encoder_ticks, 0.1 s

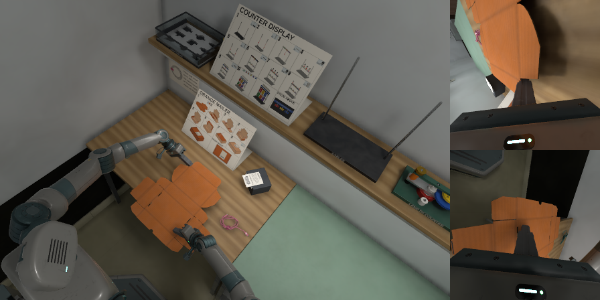R joints 60 41 -97 110 82 -31 59, 481 -5 842, -1 73 -69, 0 69 73, 0. L joints 59 26 -63 38 116 -61 -5, 804 182 849, 22 -75 -63, 0 64 -76, 0. Torso joints 790. Base. Camera 145 -397 2308, 49 30 -82, 64 -76 11
2735,2510,945,3295,2981,1700,2718,0,2721,2340,1329,2484,3372,1355,1986,0,790,0,0,2048

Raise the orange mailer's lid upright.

2647,2516,1079,3189,3224,1665,2417,0,2721,2340,1327,2485,3376,1355,1984,0,790,0,0,2048
